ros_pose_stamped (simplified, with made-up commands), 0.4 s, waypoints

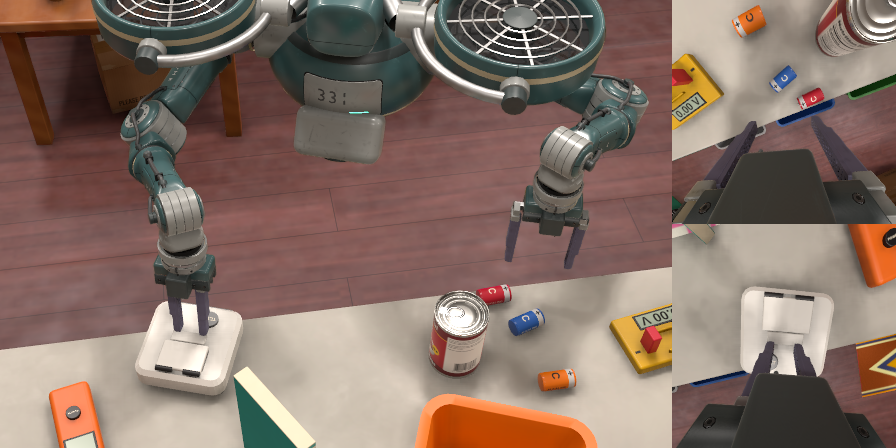R 465 -184 57, 14 0 -99, -3 -100 0, 29. L 291 333 109, 0 0 -100, 0 -100 0, 80. Camera 1251 162 1264, -64 -10 -76, -15 99 0
right_pose: {position: {x: 0.4649, y: -0.1836, z: 0.0575}, orientation: {x: 0.997, y: -0.016, z: 0.072, w: 0.001}}
right_gripper: {position: 0.0286}
left_pose: {position: {x: 0.2913, y: 0.3329, z: 0.1091}, orientation: {x: 1.000, y: 0.000, z: 0.001, w: 0.001}}
left_gripper: {position: 0.0800}

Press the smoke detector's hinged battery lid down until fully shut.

right_pose: {position: {x: 0.4624, y: -0.1835, z: 0.0628}, orientation: {x: 0.998, y: -0.016, z: 0.068, w: 0.001}}
right_gripper: {position: 0.0287}
left_pose: {position: {x: 0.2899, y: 0.3338, z: 0.1088}, orientation: {x: 1.000, y: 0.000, z: 0.000, w: 0.000}}
